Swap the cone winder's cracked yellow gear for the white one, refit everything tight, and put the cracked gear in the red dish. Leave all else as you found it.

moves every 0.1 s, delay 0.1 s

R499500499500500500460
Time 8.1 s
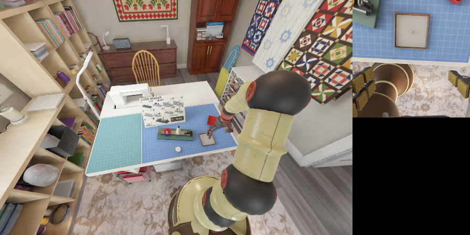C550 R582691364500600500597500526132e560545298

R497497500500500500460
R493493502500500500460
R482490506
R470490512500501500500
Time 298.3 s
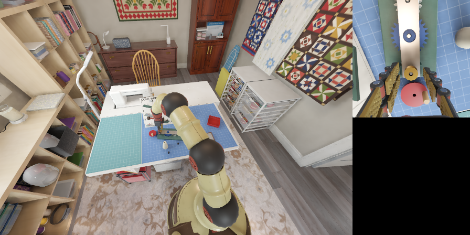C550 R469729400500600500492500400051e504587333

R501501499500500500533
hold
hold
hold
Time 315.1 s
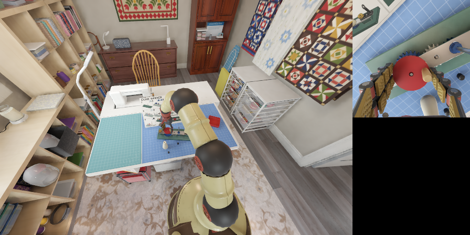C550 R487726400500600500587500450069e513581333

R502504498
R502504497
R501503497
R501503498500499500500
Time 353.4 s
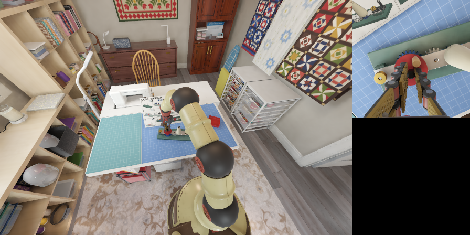C550 R487723399500600499594500467013e514580332

R501506499
R501506499
R501505499
R501506499
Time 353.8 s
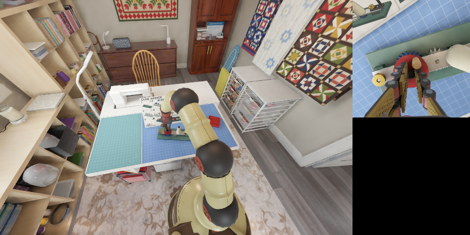C550 R487726399500600500594500467013e514581332

R501508499
hold
hold
R501501500
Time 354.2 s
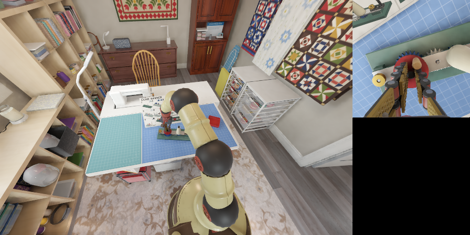C550 R486726400500600500595500467013e513582333

hold
hold
hold
R501500499
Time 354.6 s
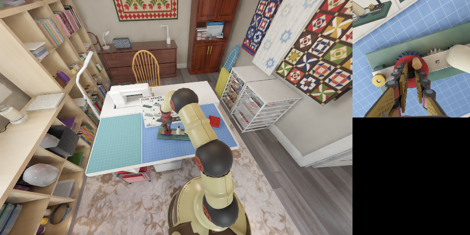C550 R487726400500600499595500467013e513581333

hold
hold
hold
R501500499500500500515
hold
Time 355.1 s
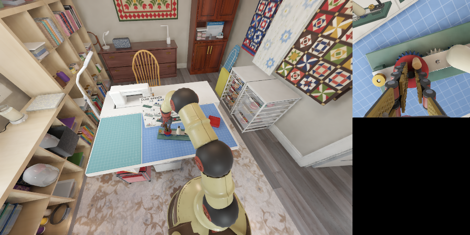C550 R487726399500600500594500467013e514581332

hold
hold
hold
hold
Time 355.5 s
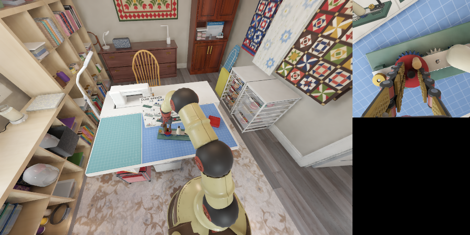C550 R487726399500600499594500467029e514581332

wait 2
R501498499
R501491499
R502480499
R504465500500502500500
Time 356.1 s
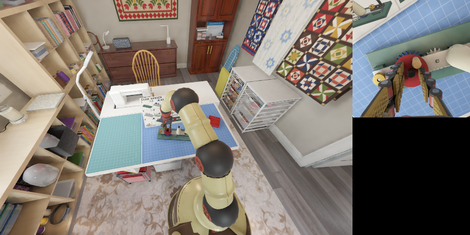C551 R487724399500600499594500467029e514580332

R509455501500505500500
R518453503500509500500
R529459505500514500500
R539472508500520500500
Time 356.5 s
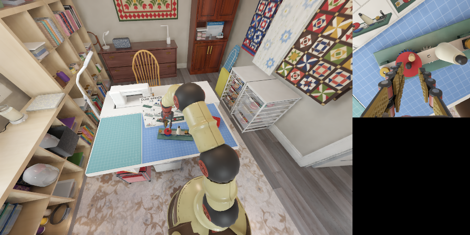C550 R490708400500600500592500461029e518570326

R545486510499524500500
R548501510499526500500
R548509510500526500500
R548516508500526499500
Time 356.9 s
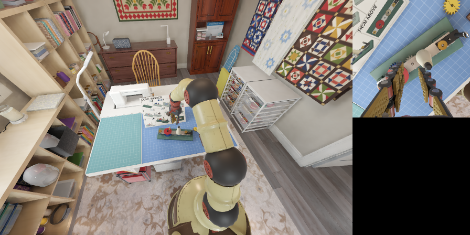C550 R507700404499600500575501434029e527566325

R547519508500525499500
R545523508500524499500
R543526508500523500500
R542528508501523500500
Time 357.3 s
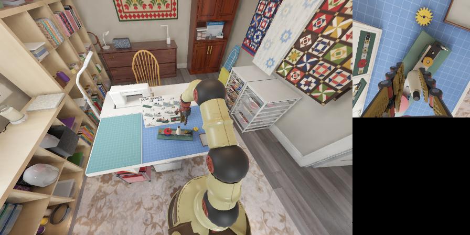C550 R525708407499600499547500412029e536569330

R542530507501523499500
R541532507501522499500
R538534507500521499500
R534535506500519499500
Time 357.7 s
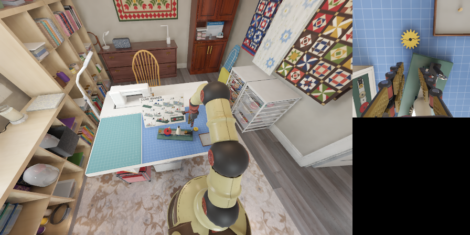C551 R542720410499600500517500401029e544577336

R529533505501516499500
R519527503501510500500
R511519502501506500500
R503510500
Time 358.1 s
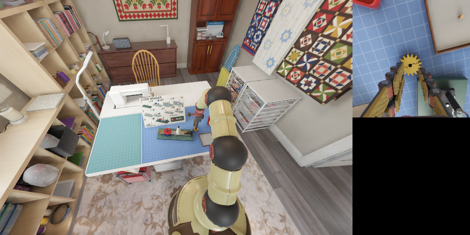C551 R554733412499600499494499400029e550587342

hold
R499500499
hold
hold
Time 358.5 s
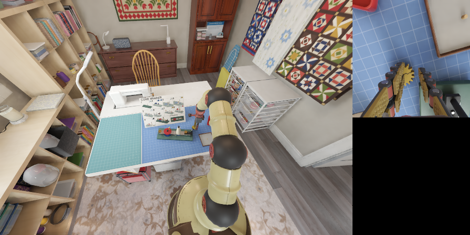C551 R555735412499600500492499400029e551588343

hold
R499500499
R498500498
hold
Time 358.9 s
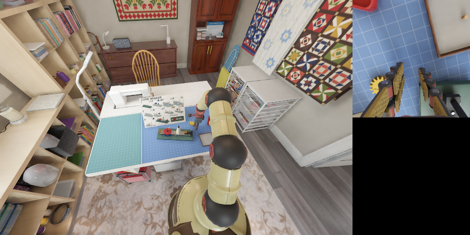C551 R555735412499600500492500400029e551588343

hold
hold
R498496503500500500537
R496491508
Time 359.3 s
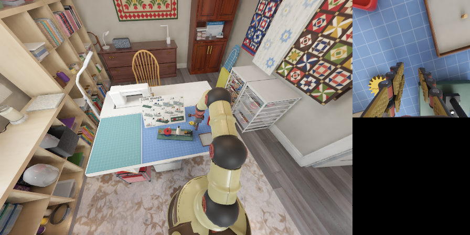C551 R555735412499600500492500400029e551588343

R491489519501501499500
R486493528
R483499534500501500500
R484504534500502500500
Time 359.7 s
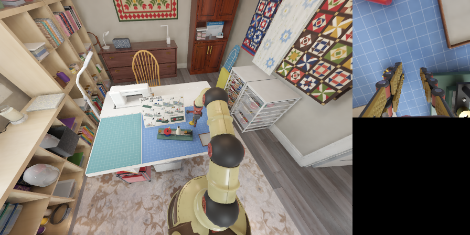C550 R551732422500600500491500400038e548590345

R488509525
R492510514
R497507505
hold
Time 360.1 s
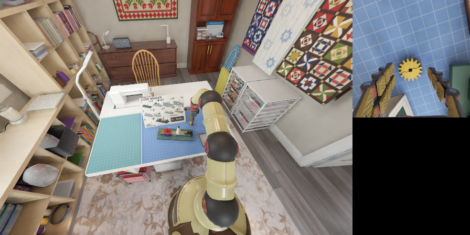C551 R547735430500600499489499401066e546598350

hold
hold
R500508498
R500514498
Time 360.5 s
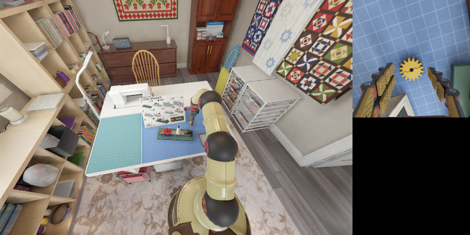C551 R547735431500600500489500401066e546599351

R500516497
R500512499
hold
R500502499
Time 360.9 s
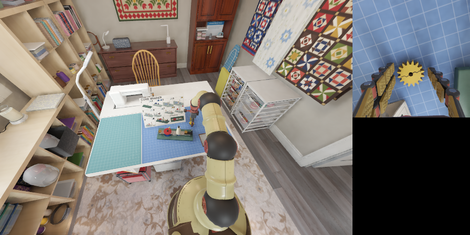C551 R547741430500600500489500401066e546602352

hold
hold
R499501499500500500476
hold
hold
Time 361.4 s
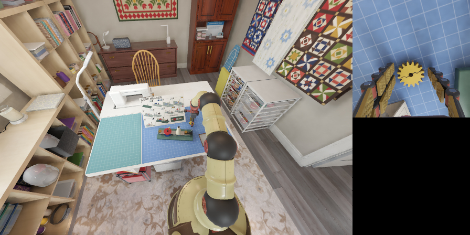C551 R547741431500600500489500401066e546602352

hold
hold
R500500499
hold
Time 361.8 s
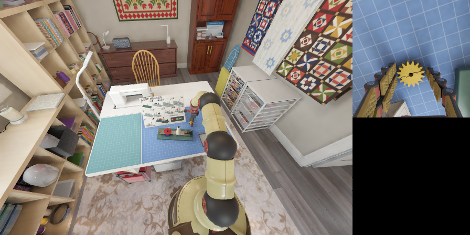C551 R547741431500600500489500401055e546603352

hold
hold
hold
R500499499
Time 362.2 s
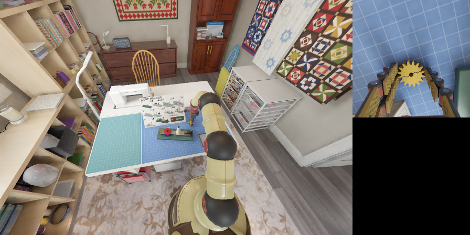C551 R547741431500600500489500401051e546603352

R500496499
R501491499
R509484500500501500500
R519478501500502500500
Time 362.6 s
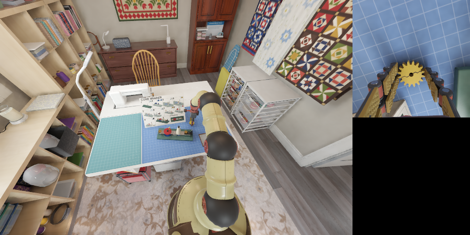C551 R547740430500600500489500401051e546601351

R533477502500504500500
R544481502500505500500
R550485503500506500500
R552487503500506500500
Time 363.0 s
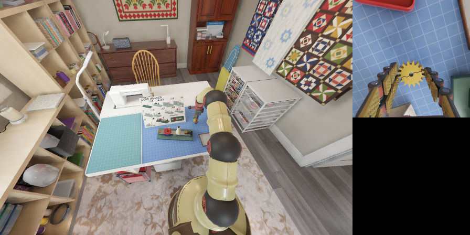C551 R559731432500600500485500401051e553596350

R552490503500506499500
R552491504500506499500
R551494503500506499500
R551497503500506499500
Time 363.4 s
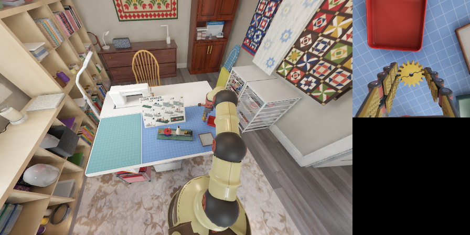C551 R580726433500600500476500403051e563597349

R548502502500506499500
R543506502500505500500
R530510501500504500500
R517510501
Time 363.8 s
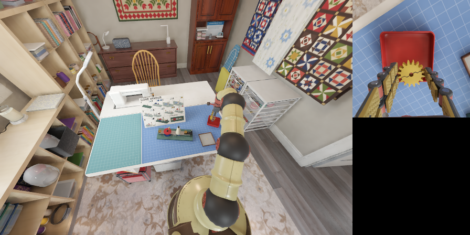C551 R600727434499600500468499405051e574602349

R505508499
R501502499501500499500
hold
hold
